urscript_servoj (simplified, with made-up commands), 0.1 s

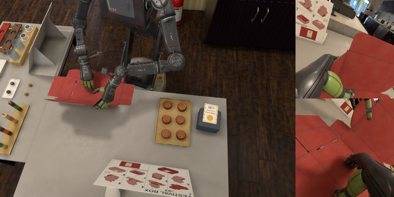R joints 7 25 -30 113 21 -66 9, 415 -112 794, 2 2 -100, 88 48 3, 78, tips 15 1 124, 21 95 125, 4 93 123, -12 93 122, -28 94 107. L joints 52 34 -74 101 11 -50 134, 568 23 928, 34 -76 -55, -87 -48 14, 68, tips 15 -5 125, 21 -89 125, 4 -88 125, -12 -88 122, -28 -90 109. Torso joints 458. Base. Camera 929 527 2011, -39 -19 -90, -37 93 -4
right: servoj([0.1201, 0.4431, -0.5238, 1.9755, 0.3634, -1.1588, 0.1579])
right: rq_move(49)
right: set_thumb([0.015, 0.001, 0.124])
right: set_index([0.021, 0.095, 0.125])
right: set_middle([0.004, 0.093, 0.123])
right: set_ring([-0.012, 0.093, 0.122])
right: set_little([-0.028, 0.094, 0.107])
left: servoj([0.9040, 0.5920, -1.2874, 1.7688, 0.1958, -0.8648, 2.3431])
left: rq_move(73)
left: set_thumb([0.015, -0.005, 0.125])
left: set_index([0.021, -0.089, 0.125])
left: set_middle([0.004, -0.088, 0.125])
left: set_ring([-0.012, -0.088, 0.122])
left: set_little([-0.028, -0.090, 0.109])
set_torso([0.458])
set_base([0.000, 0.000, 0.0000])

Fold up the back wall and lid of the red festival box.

right: servoj([0.1559, 0.4068, -0.5586, 1.9099, 0.3718, -1.1710, 0.1373])
right: rq_move(58)
right: set_thumb([0.015, 0.003, 0.125])
right: set_index([0.021, 0.092, 0.126])
right: set_middle([0.004, 0.092, 0.125])
right: set_ring([-0.012, 0.094, 0.122])
left: servoj([0.8970, 0.6228, -1.2718, 1.7759, 0.1983, -0.8667, 2.3407])
left: rq_move(76)
left: set_thumb([0.015, -0.006, 0.125])
left: set_index([0.022, -0.088, 0.126])
left: set_ring([-0.012, -0.089, 0.122])
set_base([-0.005, -0.005, -0.0213])
